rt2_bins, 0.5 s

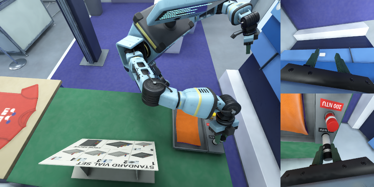R 707 -297 97, 40 -23 -89, 51 86 0, 24. L 563 393 149, 46 12 -88, -26 97 0, 52. Base. Camera 553 -662 760, -41 38 -83, 72 69 -4

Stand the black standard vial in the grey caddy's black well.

0 128 128 118 128 128 128 216 128 128 128 128 128 128 135 128 128 128
